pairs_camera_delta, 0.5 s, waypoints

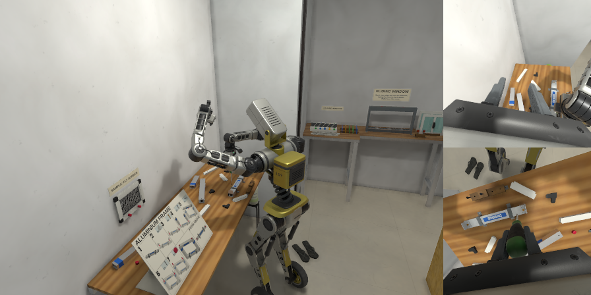R 65 129 1837, 7 92 39, -41 38 -83, 28. L -98 -169 1762, 0 26 96, 90 41 -12, 48. Base. Camera 1061, -6 -92 -39

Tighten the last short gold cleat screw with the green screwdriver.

R: position x=-9 y=+26 z=-17 rotation rx=-1.7 ry=-24.3 rz=-10.3 grip=-28 | L: position x=+0 y=+0 z=+0 | base forward=+0 left=+0 turn_left=+0.0
